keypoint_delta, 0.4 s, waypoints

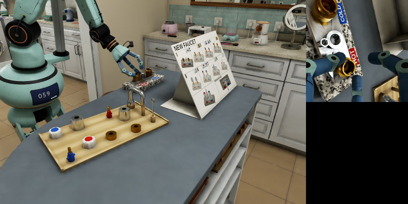R -79 361 1065, 70 68 -22, 8 -38 -92, 40, tips 0 -28 147, 24 14 146, -24 14 146. Camera 1292, 0 45 89, 100 0 0

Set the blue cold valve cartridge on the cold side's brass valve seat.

R488467479501498480492500489t500500500i500500500m501500500
